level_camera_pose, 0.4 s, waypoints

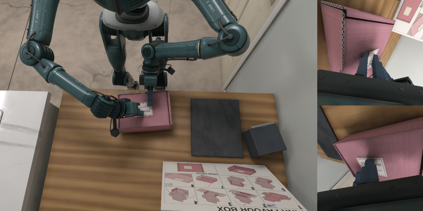R -96 828 248, 51 85 14, -86 51 1, 0. L -57 825 295, -6 65 -76, 5 -76 -65, 12. Base. Camera 920, -2 95 32, 100 3 0
R476707312551585514414551501000 L486706324494565424505424435012 B500500500

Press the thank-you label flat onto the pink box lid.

R476708312551585515414551502004 L487705330494574433505434425013
